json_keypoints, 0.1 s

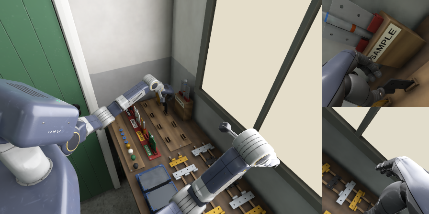R 582 -198 1170, 0 0 -100, 100 0 0, 96, tips 15 -12 123, 21 106 124, 4 106 125, -13 107 122, -28 104 102. L 685 442 986, 9 33 -94, -99 15 -4, 20, tips 15 -29 124, 24 -64 125, 6 -65 125, -10 -40 66, -21 -39 59. Base. Camera 134 -327 1749, 42 63 -66, 83 -55 0
{"right": {"points": [581.9, -198.0, 1290.2, 523.6, -198.3, 1170.3, 639.6, -198.3, 1170.1], "thumb": [15.0, -12.0, 123.1], "index": [21.1, 105.6, 124.2], "middle": [4.0, 106.3, 125.3], "ring": [-12.5, 106.7, 121.6], "little": [-28.1, 104.3, 102.2]}, "left": {"points": [673.8, 402.1, 1098.7, 664.8, 445.2, 985.3, 704.4, 439.1, 986.9], "thumb": [14.9, -29.4, 124.1], "index": [23.9, -64.4, 124.9], "middle": [6.5, -64.5, 125.3], "ring": [-9.6, -39.8, 66.5], "little": [-21.1, -39.1, 59.5]}, "base": [0.0, 0.0, 0.000]}

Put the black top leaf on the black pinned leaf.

{"right": {"points": [581.6, -198.1, 1290.2, 523.5, -198.3, 1170.3, 639.5, -198.3, 1170.2]}, "left": {"points": [674.1, 402.9, 1081.5, 665.0, 446.1, 968.2, 704.6, 440.0, 969.8], "thumb": [14.9, -28.7, 124.0], "little": [-20.9, -39.0, 59.4]}}
